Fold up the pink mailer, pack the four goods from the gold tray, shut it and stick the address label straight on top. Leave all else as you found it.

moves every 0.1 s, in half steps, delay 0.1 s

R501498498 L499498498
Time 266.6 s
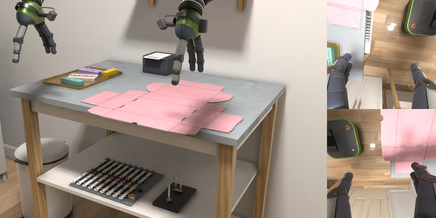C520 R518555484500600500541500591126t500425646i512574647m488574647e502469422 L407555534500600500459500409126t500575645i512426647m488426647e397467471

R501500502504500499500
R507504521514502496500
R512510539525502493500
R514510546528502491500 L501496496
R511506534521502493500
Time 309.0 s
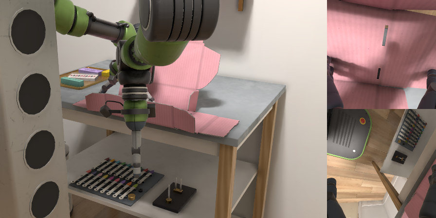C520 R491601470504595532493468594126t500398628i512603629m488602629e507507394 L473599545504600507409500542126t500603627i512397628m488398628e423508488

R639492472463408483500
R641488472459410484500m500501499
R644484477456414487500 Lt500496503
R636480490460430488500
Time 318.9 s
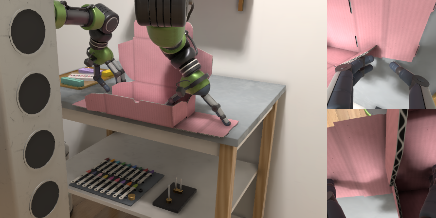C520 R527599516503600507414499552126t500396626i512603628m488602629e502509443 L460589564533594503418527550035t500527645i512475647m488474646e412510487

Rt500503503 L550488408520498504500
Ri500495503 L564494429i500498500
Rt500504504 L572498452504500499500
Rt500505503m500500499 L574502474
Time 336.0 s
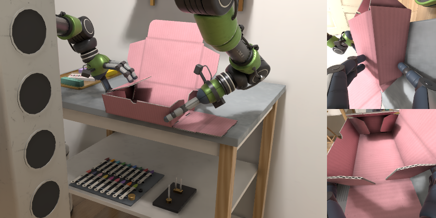C520 R518591516435561545553495584126t500399628i512600630m488601630e523503451 L474584546580550466463585538073t500546646i512458647m488455647e407511482

R498498501t500503502i500497502m500501499 Li500500499
Rt500506505i500496503m500504498
Rt500509506m500503498
Rt500507505m500501500 Li500500501
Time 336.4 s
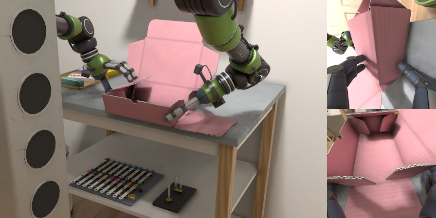C520 R518591516435561545553495584126t500400629i512599631m488594634e523503451 L474584546580550466463585538073t500546646i512456646m488455647e407511482

Rt500505504 Li500500501
R498498499t500504503
Li500501500
Li500501500
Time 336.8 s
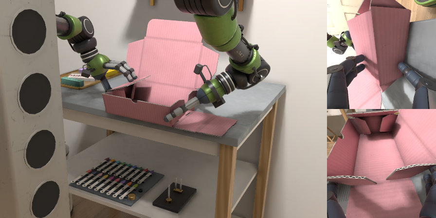C520 R518591516435561545553495585126t500402630i512599631m488595634e523504451 L474584546580550466463585538074t500546646i512455647m488455647e406511482

R496498499
R496496499
Ri500496503
hold
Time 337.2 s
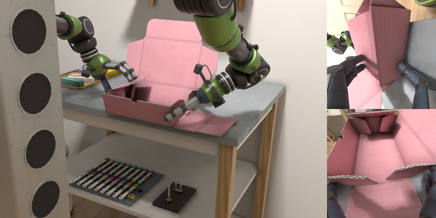C520 R518591516435561545553495584126t500402631i512599631m488595634e522504450 L474584546580550466463585538074t500546646i512455646m488455647e406511482

R499496498t500503502
hold
Lt500499500
R498496499
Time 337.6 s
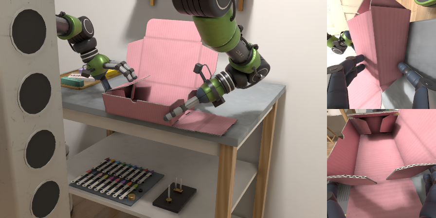C520 R518590516435561545553495584126t500403631i512599631m488595634e522504450 L474584546580550466463585538074t500546646i512455646m488455647e406511482

R498496499
hold
R499496498
hold
